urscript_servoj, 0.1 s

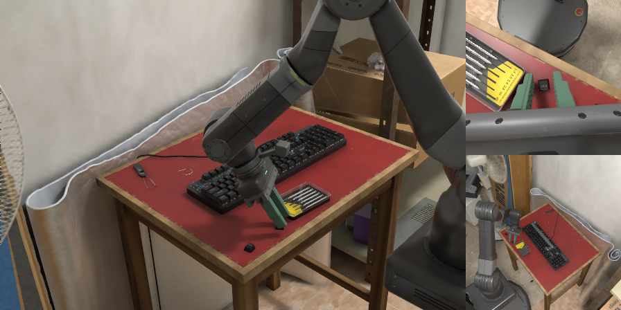R joints -41 43 91 6 75 7, 366 209 28, -43 -24 -87, -51 86 1, 27. Torso joints 323. Base. Camera -246 918 710, 63 -60 -49, -71 -71 -5
servoj([-0.7154, 0.7445, 1.5921, 0.1004, 1.3115, 0.1264])
rq_move(194)
set_torso([0.323])
set_base([0.000, 0.000, 0.0000])

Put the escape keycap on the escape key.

servoj([-0.7377, 0.7535, 1.6103, 0.0651, 1.2710, 0.0878])
